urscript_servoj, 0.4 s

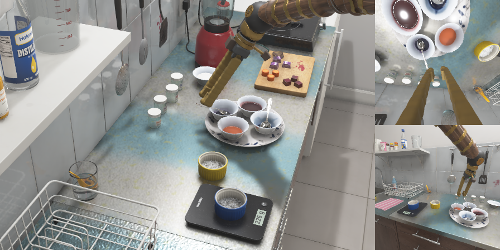R joints -4 32 88 33 52 -84, 982 206 986, 17 45 -88, -93 36 1, 24. Camera -357 951 1951, 73 -37 -58, -44 -90 2
servoj([-0.0693, 0.5591, 1.5428, 0.5841, 0.9083, -1.4664])
rq_move(211)

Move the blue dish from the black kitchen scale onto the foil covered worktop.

servoj([-0.1397, 0.4196, 1.7445, 0.5217, 0.7592, -1.1797])
rq_move(138)
